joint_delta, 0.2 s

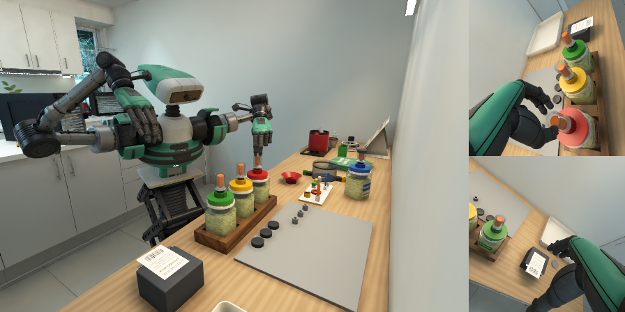R joints 116 70 -57 118 -84 98 -146, 424 -240 366, 0 -1 -100, 96 27 0, 96, tips 15 -12 123, 21 106 124, 4 106 125, -13 107 122, -28 104 102. L joints 142 77 -106 128 102 -67 15, 432 192 248, 1 0 -100, -79 61 0, 28, tips 15 -25 124, 24 -68 125, 6 -68 125, -10 -40 62, -22 -40 57. Torso joints 191. Base. Camera 1115 -442 491, -77 58 -27, 61 79 -1

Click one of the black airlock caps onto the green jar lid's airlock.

L508491514487516485498501t500501500m500500500r500500502l501500501 B500500500
